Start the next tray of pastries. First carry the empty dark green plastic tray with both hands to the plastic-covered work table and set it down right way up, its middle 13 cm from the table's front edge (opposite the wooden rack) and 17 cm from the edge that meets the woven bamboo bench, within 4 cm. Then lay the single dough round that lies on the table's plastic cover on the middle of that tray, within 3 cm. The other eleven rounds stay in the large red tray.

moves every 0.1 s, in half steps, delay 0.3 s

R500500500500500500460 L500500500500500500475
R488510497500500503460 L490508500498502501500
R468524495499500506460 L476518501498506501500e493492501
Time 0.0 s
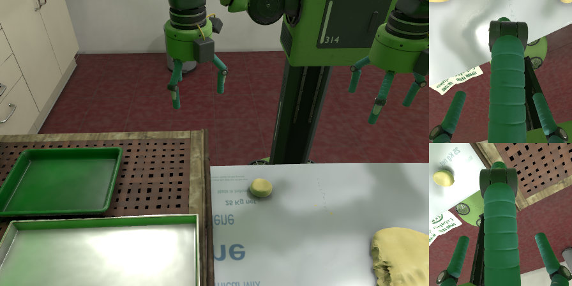C541 R488589394500600500400500495102e460539457 L576586380500600500400500496102e638559392

R437548489500500513460 L448540503497512505500e480484501
R405574483499500518478 L418560503495518507500e467474503
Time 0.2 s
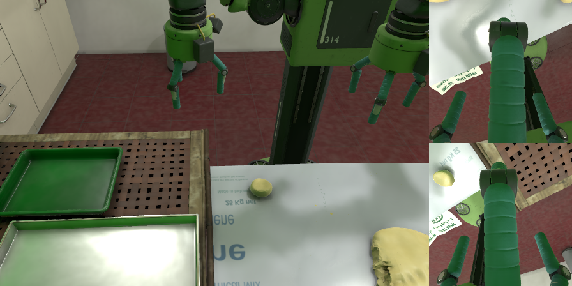C541 R488589394500600500400500495096e460539457 L576586380500600500400500496097e638559392

R380596478499500524500 L397580505492522509500e450484504
R369610476498500527500 L386590504490524510500
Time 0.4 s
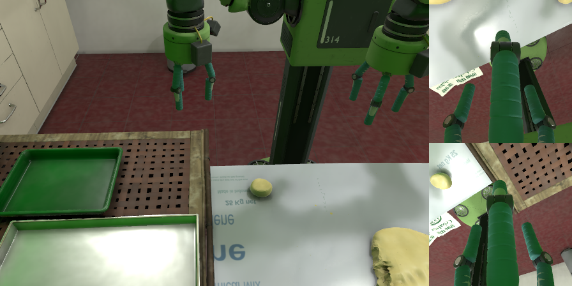C541 R486591393498600500400498495056e459540457 L574588380500600499400500497077e637560392

R366616476498500527500 L383596504490526510500
R369620476500500528500 L384600505489526512500
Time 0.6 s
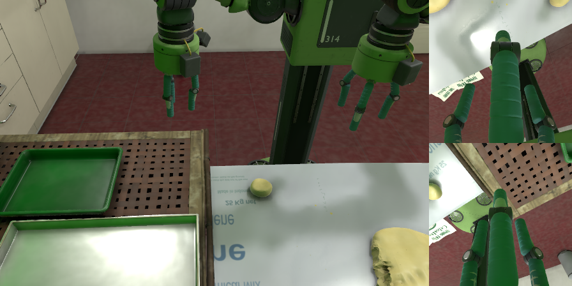C541 R478597392493600500400493495043e458542457 L568593380498600498400498502077e636558393

R379620479500500528500 L385606507489528512500
R390618480498500527500 L388608507487528510500
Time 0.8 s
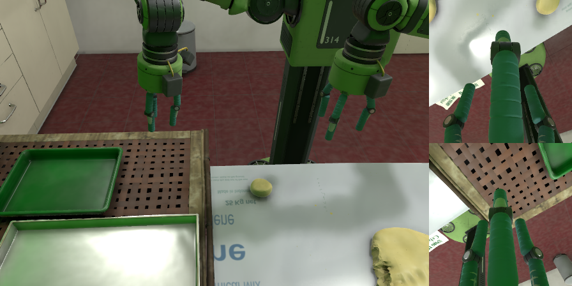C541 R467606390486599499401486495043e457546458 L559600380495600496400496509077e631557393

R412602486497498522500 L397606505487526510500
R434580488497500518500 L410600505489524509500
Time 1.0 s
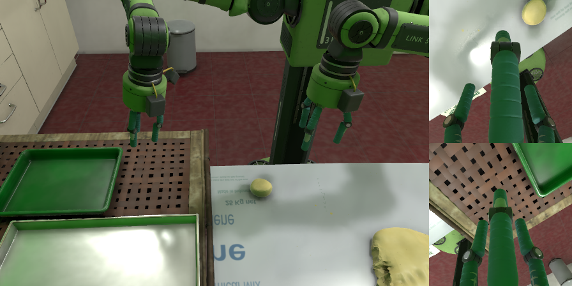C541 R457615388479598499402479496043e457549457 L550608380492599493402493516077e624560393

R459550494497500512500 L430584505491518507500
R482526497 L451564503492514506500
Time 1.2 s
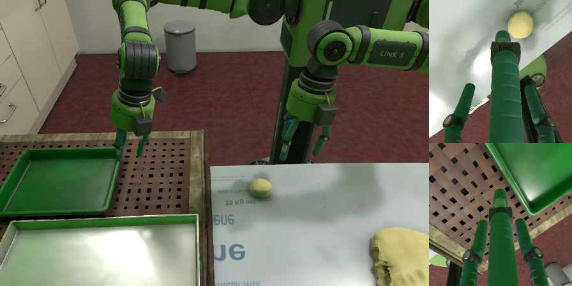C541 R448625386472596500404472496043e456554455 L541617381489599491403492524077e618565394

L470540501
L484522500
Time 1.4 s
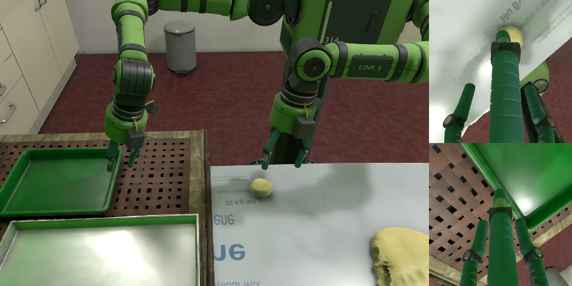C541 R443631385468595499405468496043e455558454 L534625381487599489405491531077e612570396

R500500500 L493508501498502501500
hold
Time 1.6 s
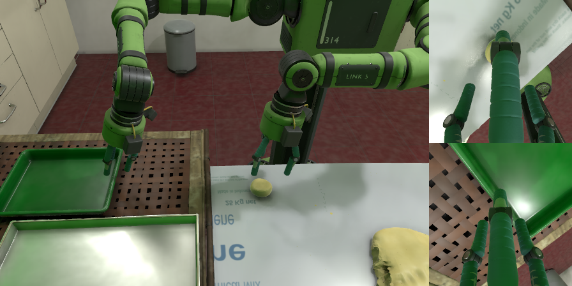C541 R442633385466594498406466496043e455561453 L530630381485598488407490534077e608573398

hold
R499502498 L500502500
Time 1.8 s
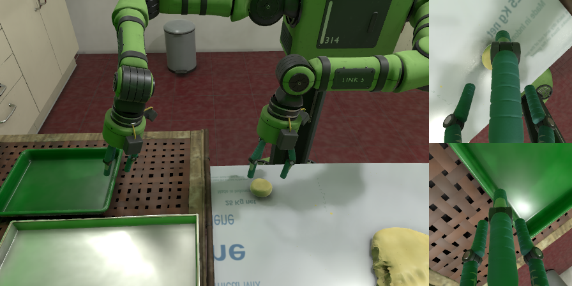C541 R442633385466594498406466496043e455561453 L528632381484598487407489535077e607574399

R496512498 L500516497
R492524499 L501532494
R484542500 L501554492
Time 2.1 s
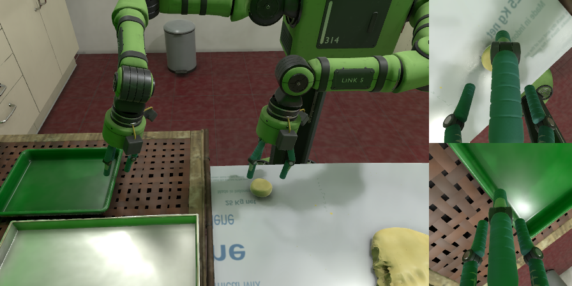C541 R442633385466594498406466496043e455561453 L528632381484598487407490536077e607575399

R482552499 L501568494
R484550500500498500500 L500564497
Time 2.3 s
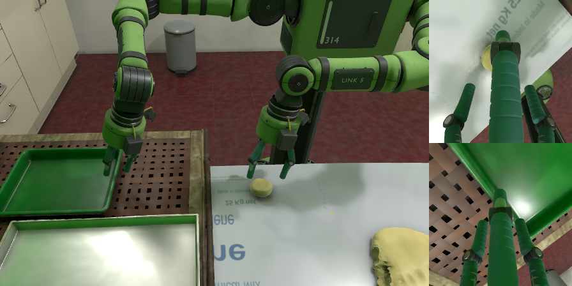C541 R442634385466594498406466496043e455561453 L528632381484598487407490536077e607575399

R486538498 L499552498
R492524499 L500532500
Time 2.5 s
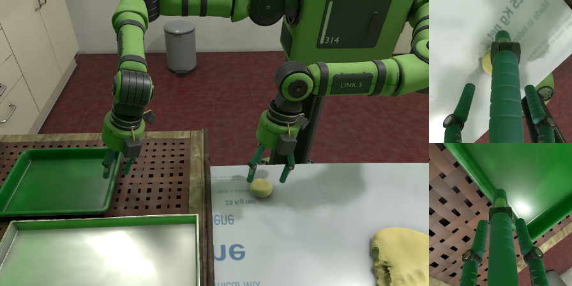C541 R441636385466594498406466496043e455563453 L528636380484598487407490535077e606577399

R496514501
L500508500
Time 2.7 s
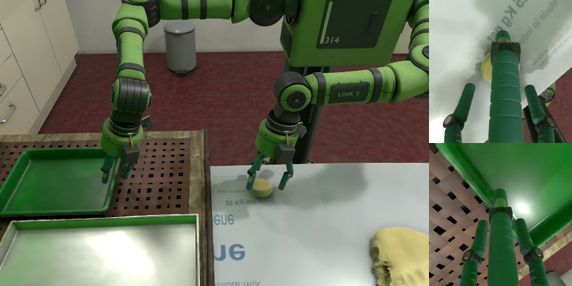C541 R439641385466594498406466496043e455566453 L528642380484598487407490535077e606580400

hold
hold
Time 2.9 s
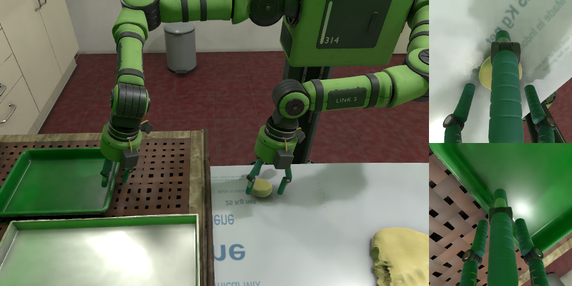C541 R438643385466594498406466495043e455568452 L528645380484598487407490536077e606582400

R500500500500500500460 L500500500500500500466
R500500500500500500460
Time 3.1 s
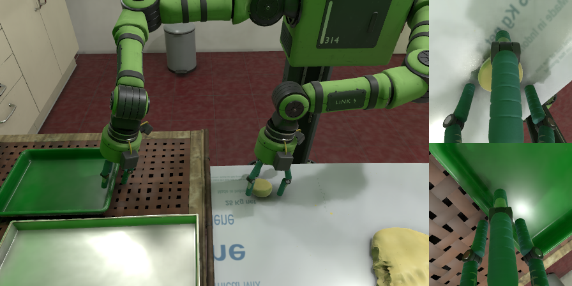C541 R438644385466594498406466495043e455568452 L528646380484598487407490536077e606582400

R500500500500500500460
R500500500500500500472
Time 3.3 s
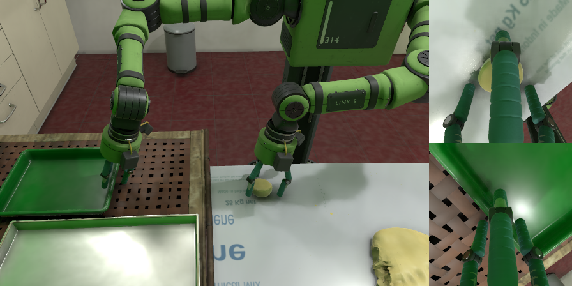C541 R438644385466594498406466495043e455568452 L528646380484598487407490536077e606582400

hold
hold
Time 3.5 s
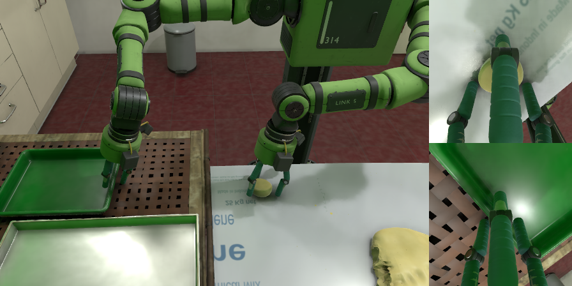C541 R438644385466594498406466495028e455568452 L528646380484598487407490536058e606582400

hold
hold
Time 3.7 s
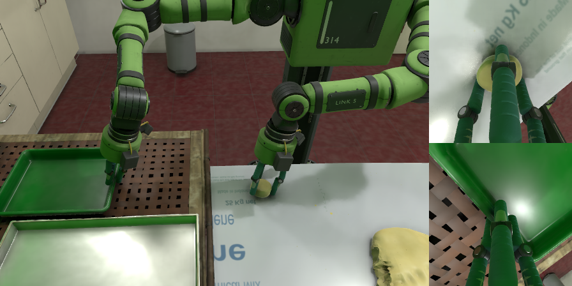C541 R438644385466594498406466495016e455568452 L528646380484598487407490536044e606582400

L500500500
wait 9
R514496502500500497500 L504486502
R531492504502500493500 L512470503
R560486508501500489500 L542456508
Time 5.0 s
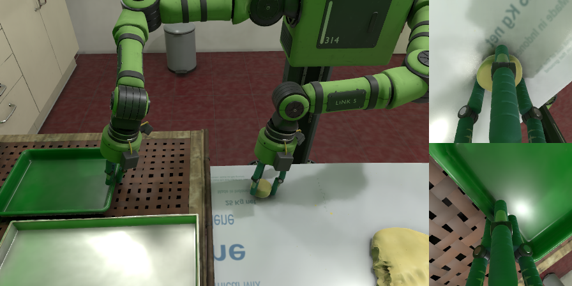C541 R438644385466594498406466495016e455568452 L528646380484598487407490536044e606582400

R587482513501500489500 L576452511
R612484516 L608466517e614480463
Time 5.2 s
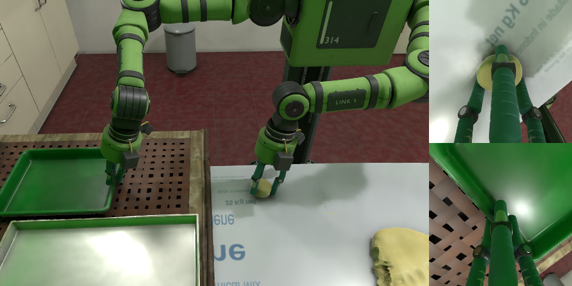C541 R439644385467594498406467495016e455568452 L529645380484598487407490536044e606582400

R626488517501500494500 L627480519e630486468
R631492516 L635494523e638492477
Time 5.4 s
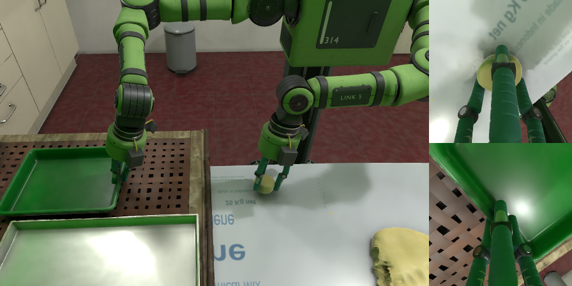C541 R443643385469595498405469495015e455567452 L531641381484598487407490536044e608581399

R630496519 L640502525e638496487
R630498519 L640504525
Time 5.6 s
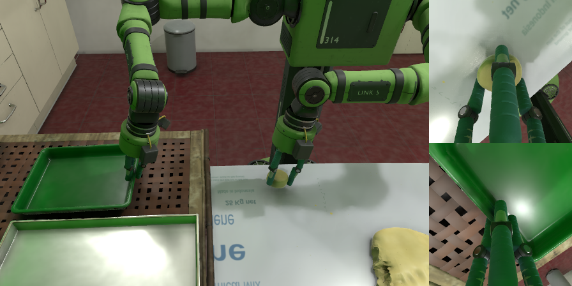C541 R452642387471596498404471495015e455565453 L540638382484598486407489536044e616579396

R627500519500500500500 L641506526
R615508516501500504500 L637508524
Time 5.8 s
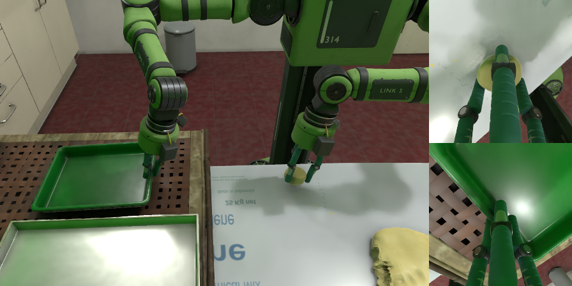C541 R463641388472596498404472495015e455567452 L551638384483598486407489536044e627578394

R598514511500500510500 L628514523
R573518508e531580462 L606524518
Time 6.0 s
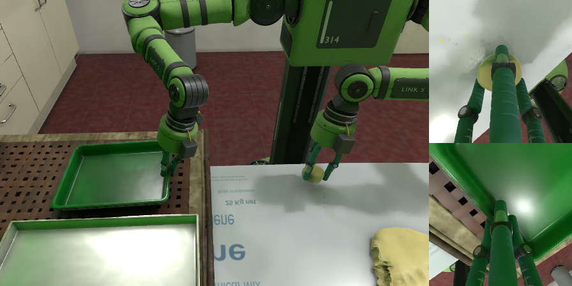C541 R473641390472596498404472495015e455573452 L562638386483598486407489536044e638578393

R551518506e523548471 L581534515
R528512503e510518484 L552538510
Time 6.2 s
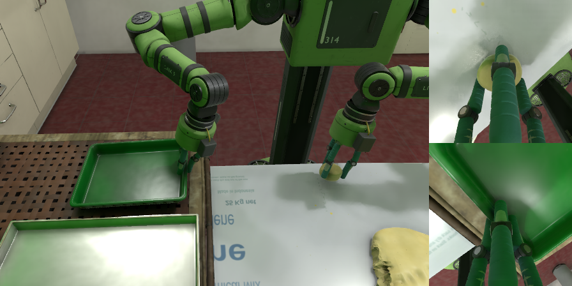C541 R483641391471596499404471495015e457582449 L573639388483598486407489535044e649578394

L528534506
L512524503
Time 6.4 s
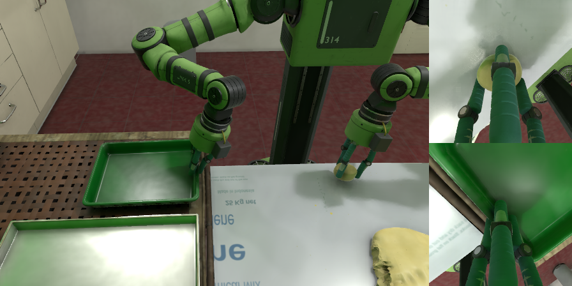C541 R489643392468595498405468495015e460590446 L582640389483598487407489536044e659579396

hold
hold
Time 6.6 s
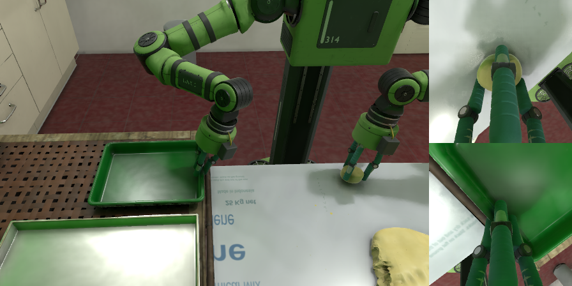C541 R491644392467595498406467495015e461592444 L586644390484598487407489535044e664580399

hold
hold
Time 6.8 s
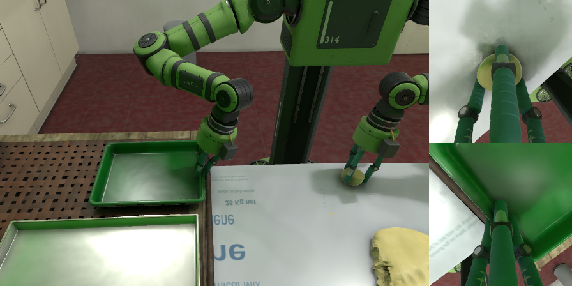C541 R491644392468595498405468495015e461593444 L587646390484598487407489536044e665582399

R500500500500500500521 L500502500500500500525
hold
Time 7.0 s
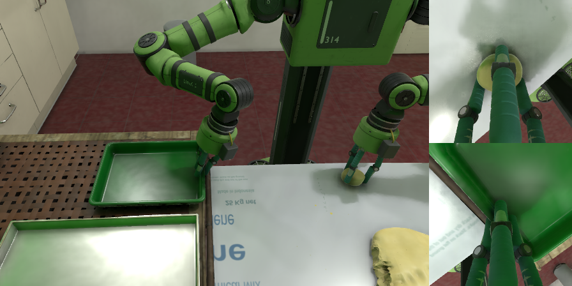C541 R491644392468595498405468495015e461593444 L587646390484598487407489536044e665582399

hold
hold
hold
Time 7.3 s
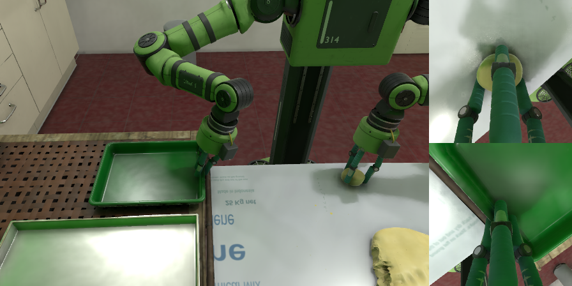C541 R491644392468595498405468495016e461593444 L587646390484598487407489536045e665582399

hold
hold
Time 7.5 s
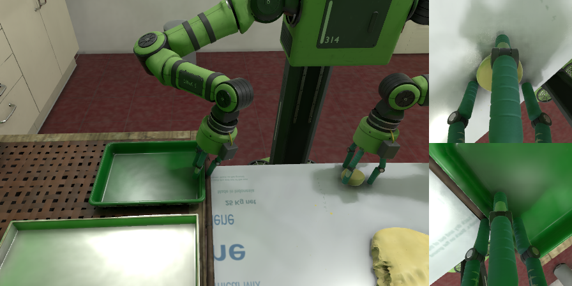C541 R491644392468595498406468495036e461593444 L587646390484598487407489536069e665582399

hold
R504484502e498490494 L502476503
R508464501e494474487 L504448505498506501500
R513428500501500494500e488450484 L496410508492532506500
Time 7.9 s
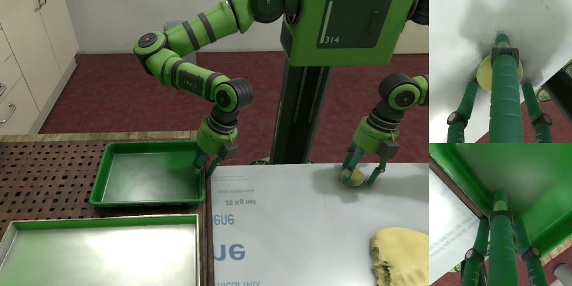C541 R491644392468595498405468495037e461593444 L587646390484598487407489536069e665582399

R505408503500500487506e480426498 L479392512486566514470
R465420505503500478500e464382541 L433412509475598523500
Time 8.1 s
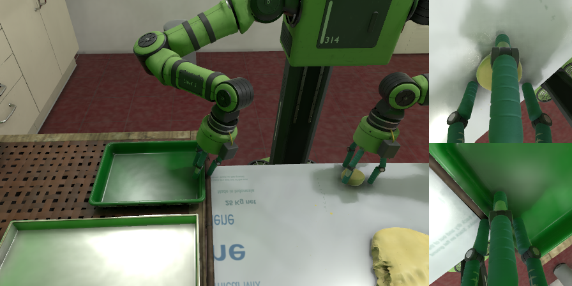C541 R491643392468595498405468495037e461592444 L587645391484598487407489536069e665582399

R419452508504500469500 L387450506466620527500
R380482506503500465500 L349486500454630529500e439512477
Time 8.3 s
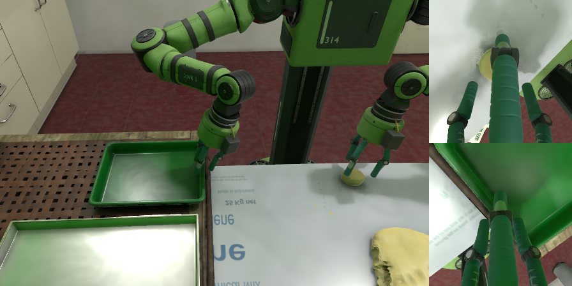C541 R492638392469595498405469495037e461589442 L587637391481597487410489543069e667578399

R361498505503502462500 L332506498444630532500e424524476
R354500503500502462500 L330512495434628532500
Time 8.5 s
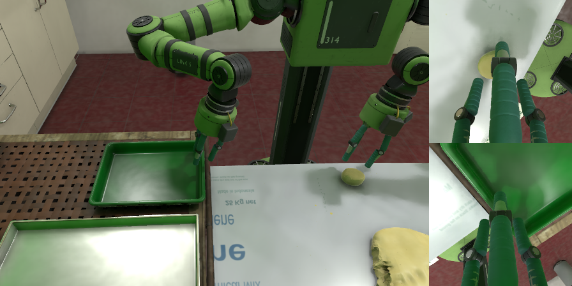C541 R490631393474597499403474495037e458582443 L582630392471595487427487567042e668574399

R354500503499502463500 L333514495426624536500
R354502503497502464500 L334514497416618536500
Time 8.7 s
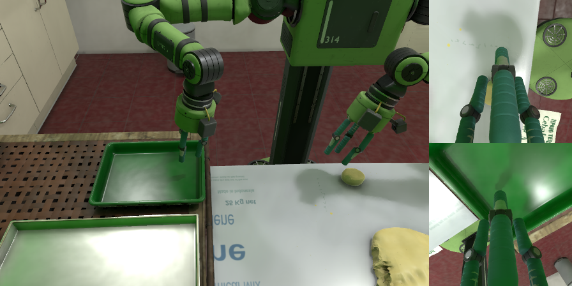C541 R481630394484599501401485494042e455569451 L570629392459591488456492590039e664574398

R354506503497500464500 L334516497410612538500
R358510505500500464500 L338518499405602537500
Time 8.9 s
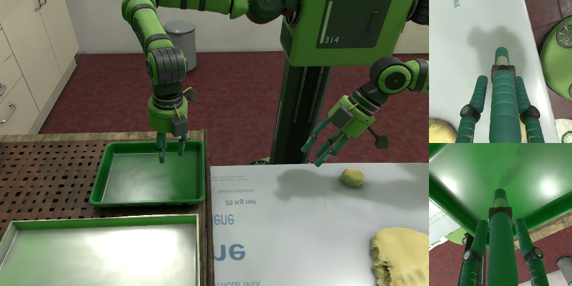C541 R470630394495600502400496495043e455557457 L556630391447584489490506599039e658576396

R363512504501498466500 L344522499402594537500
R378512505501500469500 L355524500403580536500
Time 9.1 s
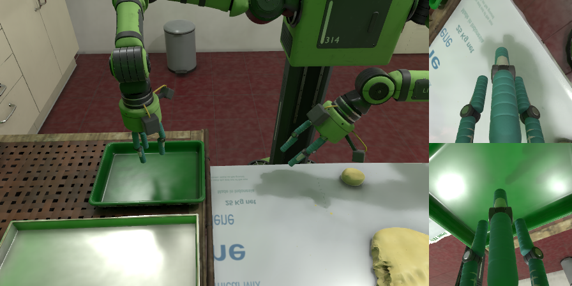C541 R458630394506600501400506496043e456553460 L543631391436576491520529594039e651579394

R393512506500500474500 L368528500405570535500
R417514508501500479500 L387526503417558530500
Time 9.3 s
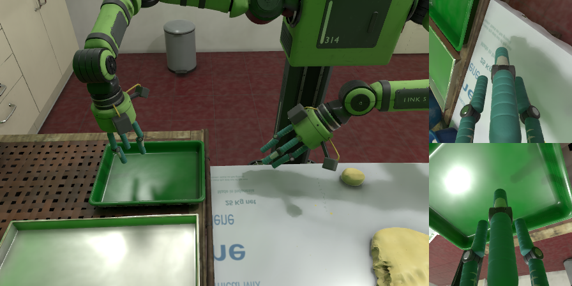C541 R446631394516599501401516496043e455555460 L530632391426567492541554574039e643581394

R437512507502500483500 L413524503433544525500
R463512504503500488500 L441516503452528517500
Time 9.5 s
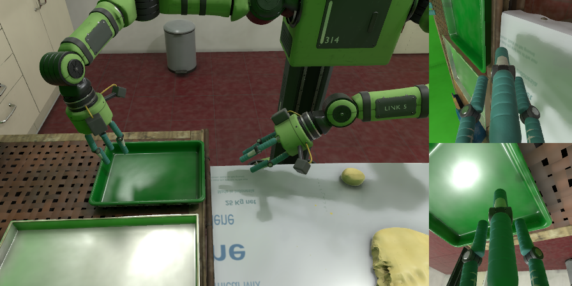C541 R436632394525597501403525495043e455562456 L518634390418557493548574547039e634583394

hold
R496504501 L487506500488506504500
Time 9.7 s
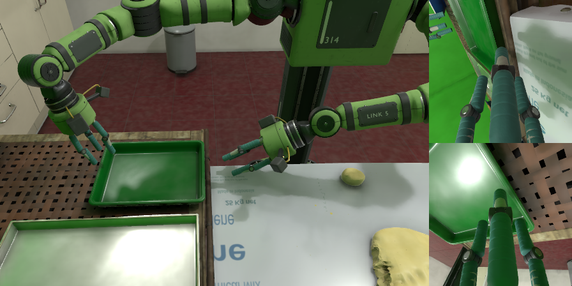C541 R429632395530595500405530495043e455570450 L509636391413549495547586520039e626585395

L497502500
hold
